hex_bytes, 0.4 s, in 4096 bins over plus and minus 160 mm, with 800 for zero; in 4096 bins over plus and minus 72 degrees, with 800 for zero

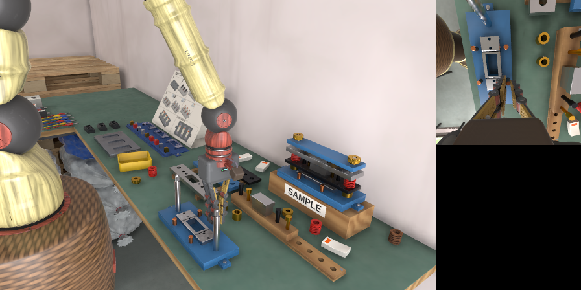R 9 502 718, 0 100 0, 83 0 55, 10. Base. Camera 570, 1 38 92, 100 -2 0

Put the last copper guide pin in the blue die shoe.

7E97FF83C800800800FFB800800800
